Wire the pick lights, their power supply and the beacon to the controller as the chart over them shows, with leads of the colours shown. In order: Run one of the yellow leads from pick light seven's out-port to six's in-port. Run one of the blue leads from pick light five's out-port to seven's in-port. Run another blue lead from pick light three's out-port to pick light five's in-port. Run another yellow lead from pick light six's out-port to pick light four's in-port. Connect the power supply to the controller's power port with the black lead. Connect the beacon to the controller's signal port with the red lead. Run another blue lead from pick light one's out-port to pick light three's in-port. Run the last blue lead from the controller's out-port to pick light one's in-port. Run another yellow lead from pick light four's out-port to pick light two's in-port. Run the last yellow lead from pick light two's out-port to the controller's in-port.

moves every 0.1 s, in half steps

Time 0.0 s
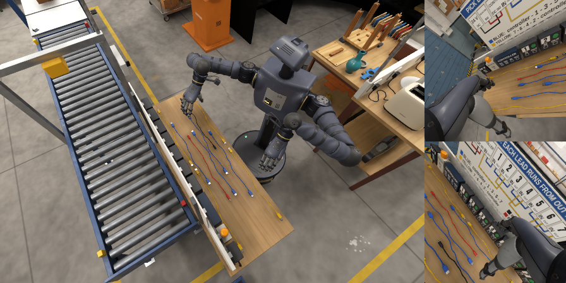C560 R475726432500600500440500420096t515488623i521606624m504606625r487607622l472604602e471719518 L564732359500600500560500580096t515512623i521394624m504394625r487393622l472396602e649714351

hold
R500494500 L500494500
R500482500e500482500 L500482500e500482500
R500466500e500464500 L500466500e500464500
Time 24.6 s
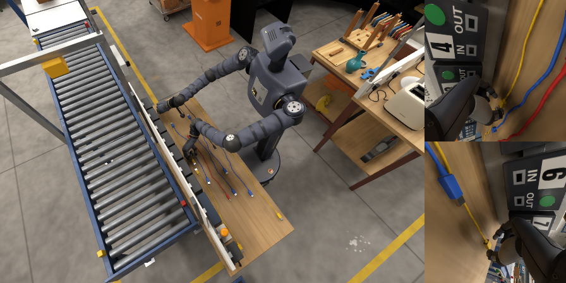C560 R406800488465574558414500449014t515526625i515568625m507544574r491541566l479539560e495765534 L466801391530574440589501545015t515474624i515433625m507456574r490460566l478461560e524730378

R498520504 L504520496500506500500
R501520501 L501518499
R501516501 L500516500
R500508500
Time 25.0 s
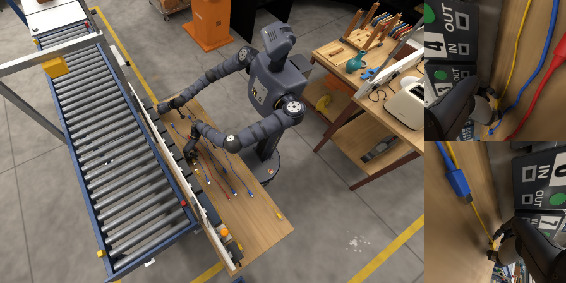C560 R407804488466574558414500449014t515526625i515568625m507544574r491541566l479539560e496766534 L466804391529574440590501544015t513474624i515433625m507456574r490460566l478461560e524732378

hold
hold
Rt501505500i500495500 Lt502497500i500504500
Lt502496500
Rt501506500i501494500 Li500505500
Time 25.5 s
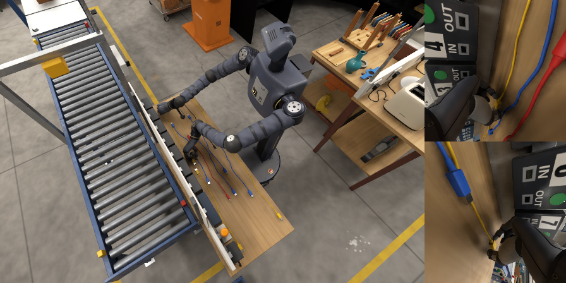C560 R407804488466574558414500449010t514529625i515565626m507544574r491541566l479539560e496766534 L466804391529574440590501544013t513474624i515435625m507456574r490460566l478461560e524732378

Rt501506500i501494500 Lt502495500i500505500
Rt501506500i501494500 Lt502494500i500505500
Rt500506500i501493500 Li500505500
Rt500502499i500495499 Lt502493500i500505500
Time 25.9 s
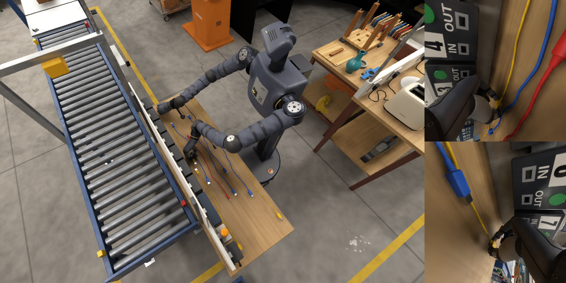C560 R407804488465574558414500449005t515533625i515562627m507544574r491541566l479539560e496766534 L466804391529574440590501544008t513472625i516440626m507456574r490460566l478461560e524732378

Rt501508497i502490496m500500499r500500499l500500499 Lt503493500i501505500
Rt502514495i503485494m500500497r500500497l500500497 Lt503494499i501504499
Rt502517494i503482493 Lt504487497i502511497m500500499r500499499l501500499
Ri503483494m500500497r499500497l501500497 Lt504480494i503517494m500500497r500500497l501500497
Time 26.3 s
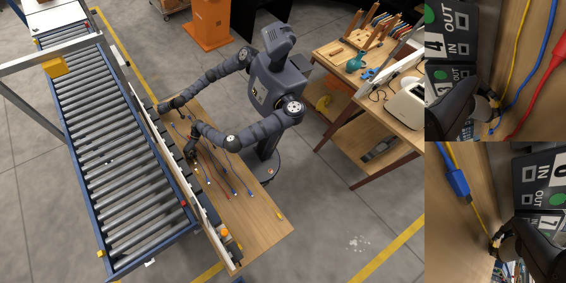C560 R406804488465574557414499449002t515535624i516560626m507544572r491541563l479539557e496766534 L466804391529574440590501544006t512470625i516443626m507456574r490460566l479461560e524732378

Rm500500497r499500497l501501498 Lt504478493i503518493
Rm500500497l501501498 Lm500500497r500500497l501500497
Rm500500497r500500497l500500498 Lm500500497r500500497l501500497
R500502500 L501504499m500500497
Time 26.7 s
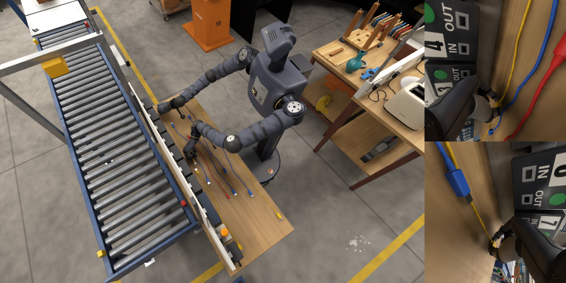C560 R406804488465574558414499449002t515535624i516560626m507544569r490540560l479540555e496766534 L466804390529574440590501544004t512469625i517444626m507456570r491460562l480461556e524732378

R503492500m500500497r500501497l500500498 L501494499m500500497r499500497l500500498
R503478500 L503480500m500500497r499500497l500500498
R504456502t502513496i502485495m500500497r500501498l500501498 L506458503
R510440504t501508498i501490497m500500497r500501498 L508442506m500500497r500499498l500499498e496464487
